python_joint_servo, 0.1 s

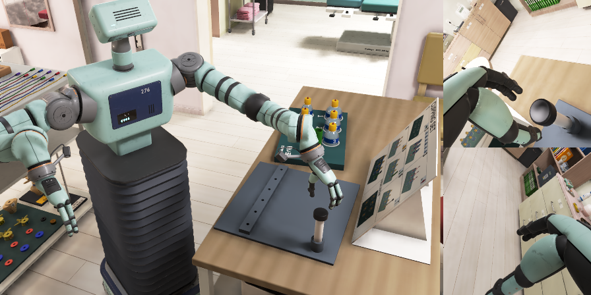R joints 13 87 11 127 100 -91 68, 428 -366 231, 0 0 -100, 100 0 0, 81, tips 13 -10 103, 18 89 104, 3 90 105. L joints 77 31 -30 51 61 -89 55, 726 223 185, 0 0 -100, -99 -13 0, 52, tips 12 -7 104, 20 -72 105, 5 -72 106. Torso joints 239. Base. Camera 1306 -507 925, -69 48 -53, 59 81 -3
right.servo_j([0.227, 1.515, 0.194, 2.213, 1.747, -1.593, 1.190])
right.gripper.move(0.081)
right.move_thumb(0.013, -0.010, 0.103)
right.move_index(0.018, 0.089, 0.104)
right.move_middle(0.003, 0.090, 0.105)
left.servo_j([1.345, 0.548, -0.518, 0.890, 1.068, -1.556, 0.967])
left.gripper.move(0.052)
left.move_thumb(0.012, -0.007, 0.104)
left.move_index(0.020, -0.072, 0.105)
left.move_middle(0.005, -0.072, 0.106)
torso.move(0.239)
base.move(0.000, 0.000, 0.000)

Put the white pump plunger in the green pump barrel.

right.servo_j([0.228, 1.515, 0.192, 2.213, 1.747, -1.593, 1.190])
left.servo_j([1.342, 0.537, -0.525, 0.872, 1.054, -1.531, 0.959])
left.move_thumb(0.013, -0.007, 0.104)
